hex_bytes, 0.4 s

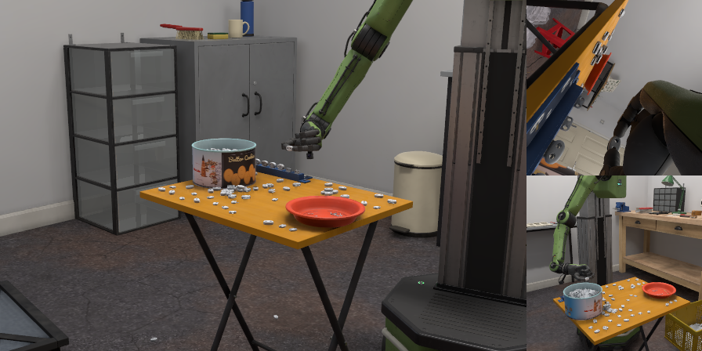R 68 361 1760, -79 8 -61, 60 -7 -79, 7, tips 18 30 107, 18 62 108, 6 43 71, -10 41 63. Base. Camera 444, 0 24 97, 100 -1 0

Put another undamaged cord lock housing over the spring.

9397E58198087FF801F22800800800800800800800800800800800800800800800
